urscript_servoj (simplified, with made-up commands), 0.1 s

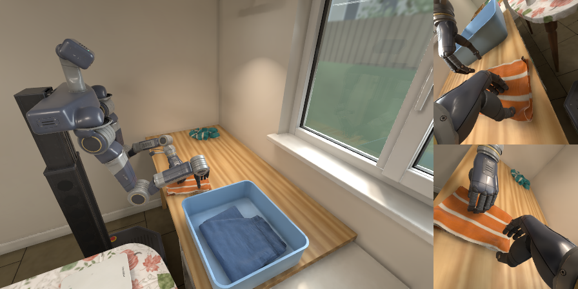R joints 18 25 1 87 42 -104 -72, 479 -207 869, 4 7 -100, 40 92 8, 45, tips 15 17 124, 21 77 126, 4 77 125, -13 77 121, -27 77 110. L joints -21 14 -9 93 28 -80 -44, 386 -66 817, 0 -1 -100, -24 97 -1, 44, tips 15 -17 125, 20 -76 125, 4 -76 125, -13 -77 121, -28 -78 110. Torso joints 592. Base. Camera 208 -1024 1542, 37 81 -46, 91 -42 0
right: servoj([0.3102, 0.4415, 0.0198, 1.5250, 0.7387, -1.8102, -1.2523])
right: rq_move(136)
right: set_thumb([0.015, 0.017, 0.124])
right: set_index([0.021, 0.077, 0.126])
right: set_middle([0.004, 0.077, 0.125])
right: set_ring([-0.013, 0.077, 0.121])
right: set_little([-0.027, 0.077, 0.110])
left: servoj([-0.3743, 0.2403, -0.1523, 1.6309, 0.4950, -1.3904, -0.7669])
left: rq_move(138)
left: set_thumb([0.015, -0.017, 0.125])
left: set_index([0.020, -0.076, 0.125])
left: set_middle([0.004, -0.076, 0.125])
left: set_ring([-0.013, -0.077, 0.121])
left: set_little([-0.028, -0.078, 0.110])
set_torso([0.592])
set_base([0.000, 0.000, 0.0000])

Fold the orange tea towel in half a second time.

right: servoj([0.3277, 0.4062, 0.0598, 1.6200, 0.7531, -1.8095, -1.1662])
right: rq_move(134)
right: set_index([0.021, 0.076, 0.125])
right: set_ring([-0.013, 0.078, 0.121])
right: set_little([-0.028, 0.079, 0.109])
left: servoj([-0.3726, 0.2370, -0.1510, 1.6249, 0.4972, -1.3846, -0.7740])
left: rq_move(132)
left: set_thumb([0.013, -0.015, 0.125])
left: set_index([0.021, -0.076, 0.125])
left: set_middle([0.004, -0.076, 0.126])
left: set_little([-0.027, -0.078, 0.110])
set_base([0.000, 0.000, 0.0001])
